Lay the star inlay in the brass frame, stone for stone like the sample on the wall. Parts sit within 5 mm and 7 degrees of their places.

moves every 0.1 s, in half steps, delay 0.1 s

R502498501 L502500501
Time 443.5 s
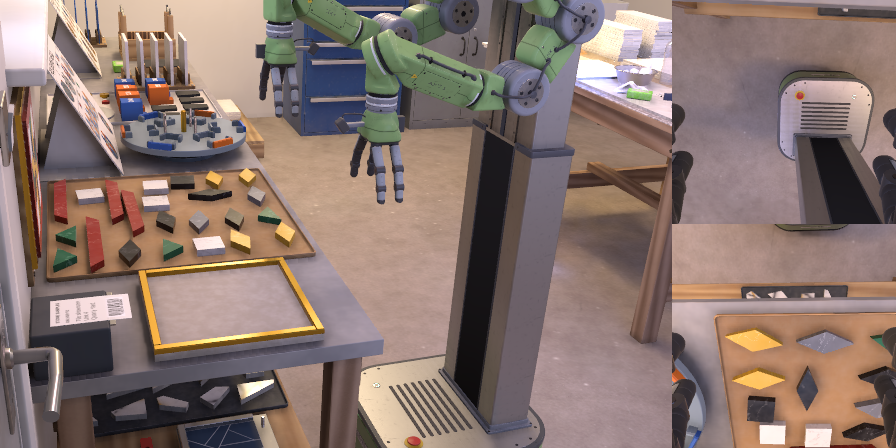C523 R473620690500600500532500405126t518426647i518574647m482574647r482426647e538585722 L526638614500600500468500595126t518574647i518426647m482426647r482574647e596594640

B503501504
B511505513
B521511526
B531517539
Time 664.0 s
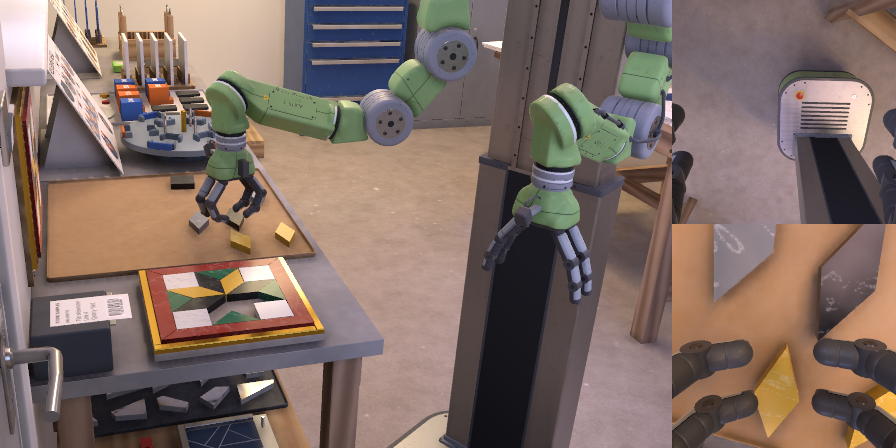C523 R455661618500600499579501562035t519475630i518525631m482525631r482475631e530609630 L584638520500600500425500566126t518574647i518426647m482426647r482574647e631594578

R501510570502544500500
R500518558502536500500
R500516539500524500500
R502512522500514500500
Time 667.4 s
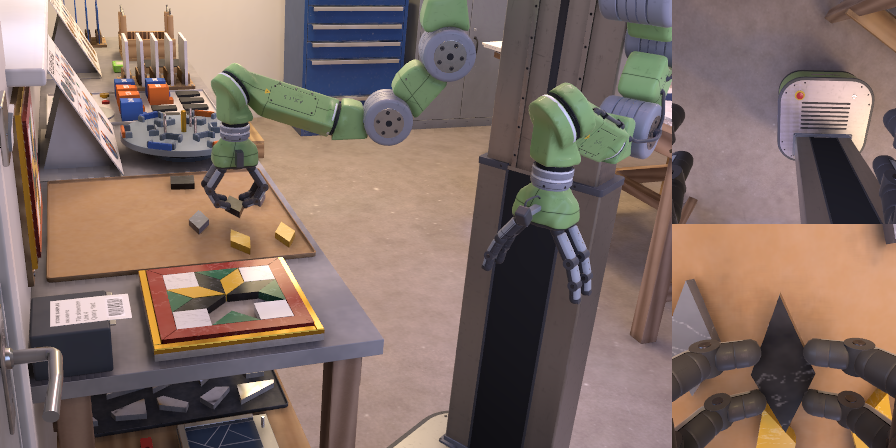C523 R455660631500600500595500532024t519479630i518519630m482519631r482480631e532610633 L583638520500600500425500566126t518574647i518426647m482426647r482574647e631594578

R515494405500490500500t499507496
R516498395500488500500
R517498390500488500500
R519498388498488500500
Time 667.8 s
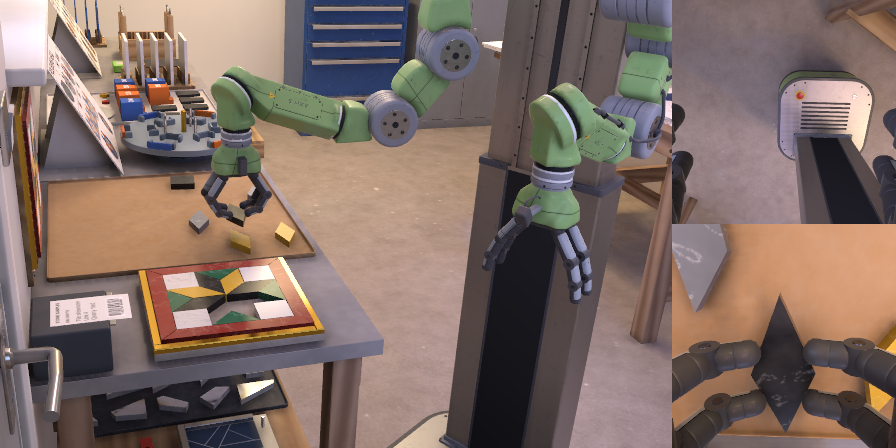C523 R458659612500600500592500538024t518479630i518519631m482519631r482480631e532610629 L584638520500600500425500566126t518574647i518426647m482426647r482574647e631594578

R519500390498488499500
R517498390498486499500
R517498390498486500500
R519498388498488500500
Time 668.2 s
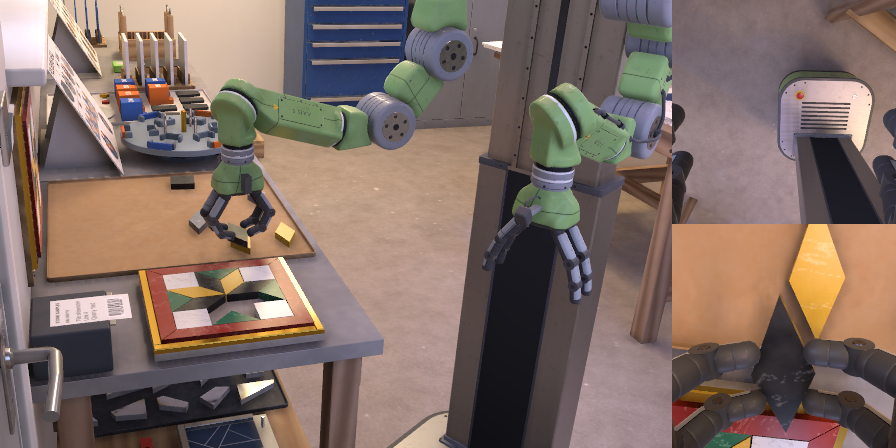C523 R461659588500600501588499547025t518479630i518519631m482519631r482480631e529609623 L584638520500600500425500566126t518574647i518426647m482426647r482574647e631594578

R519498390498488500500
R517498388498488500500
R517498388498488500500
R517498390498488500500
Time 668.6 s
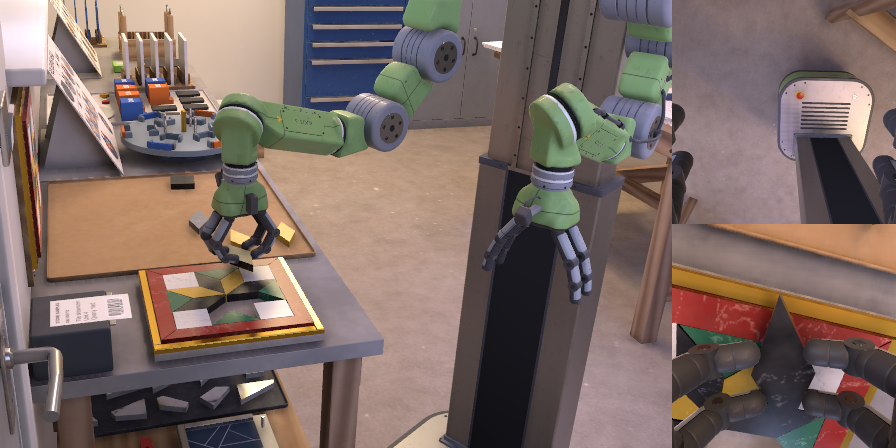C523 R465659561500600501583500556025t518479630i518519631m482519631r482480631e522606609 L584638520500600500425500566126t518574647i518426647m482426647r482574647e631594578

R518498394498488500500
R513500406498490500500
R511504423496492501500
R509508448496494501500
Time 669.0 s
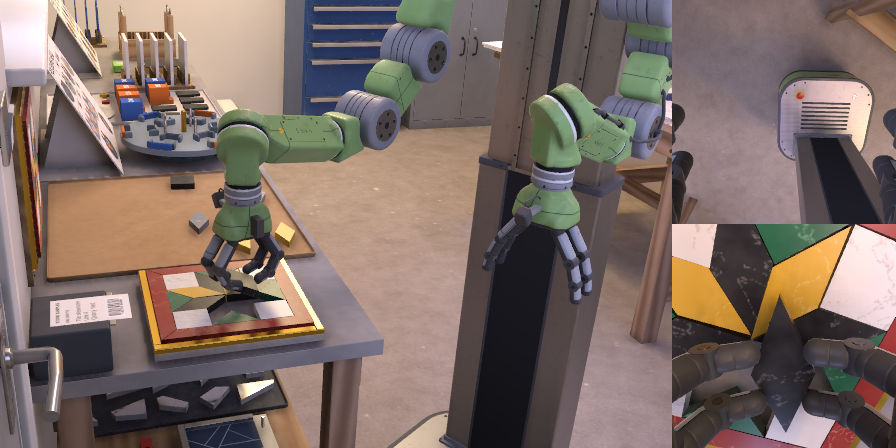C523 R468659542500600501579499562025t518479630i518519631m482519631r482480631e519602599 L584638520500600500425500566126t518574647i518426647m482426647r482574647e631594578

R505508470498496500500
R501504487
hold
hold
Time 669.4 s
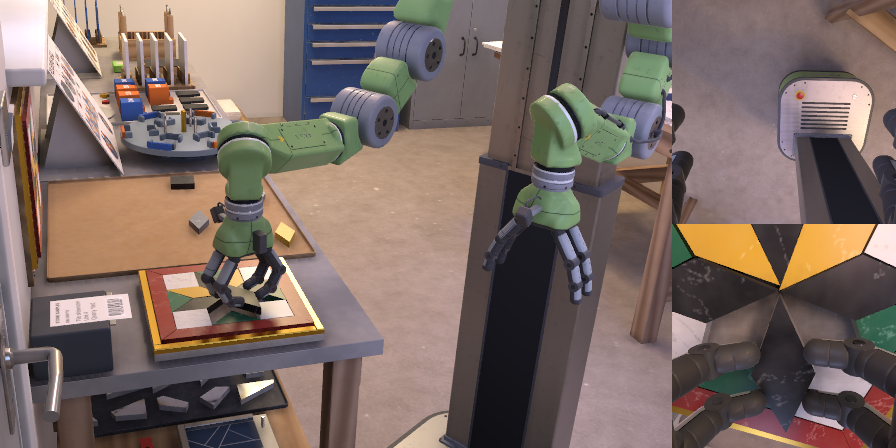C523 R470661533500600501577500564025t518479630i518519631m482519631r482480631e518599594 L584638520500600500425500566126t518574647i518426647m482426647r482574647e631594578

R500498502
hold
R502502500
R502506500500502502500
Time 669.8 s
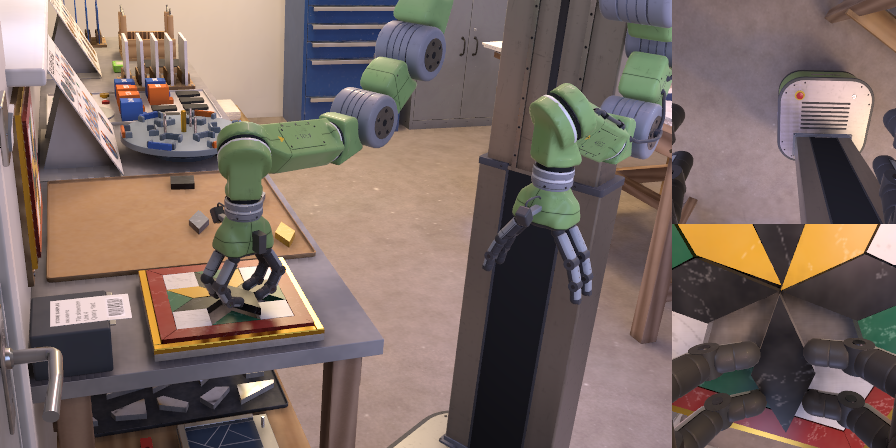C523 R470661533500600500577500564025t518479630i518519631m482519631r482480631e518599594 L584638520500600500424500566126t518574647i518426647m482426647r482574647e631594578

R500512502
R500514502
R500514502
R500508502t500506496i500490495m499491496r499510495
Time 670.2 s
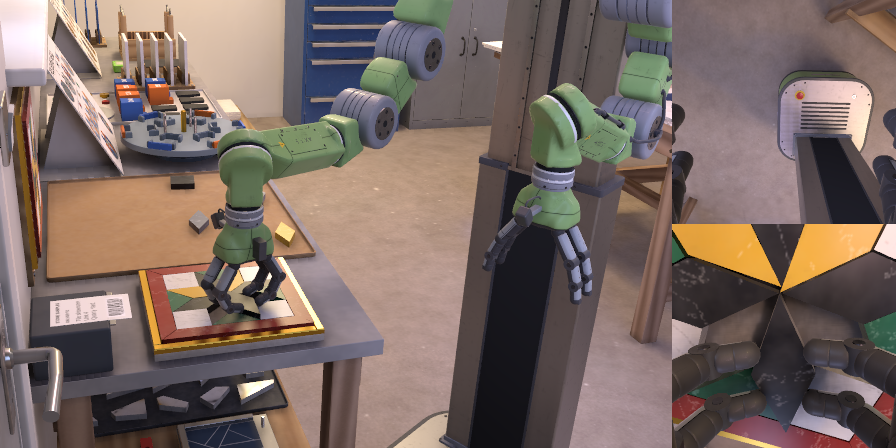C523 R469664533499600500577500563025t518479630i518519631m482519631r482480631e518600594 L584638520500600500425500566126t518574647i518426647m482426647r482574647e631594578

R502504501t500502499i500496499m500497499r500504499
R502500501t500499500i500501500m500501500r500499500
Rt500498500
Rt500497500i500502500m500502500r500497500
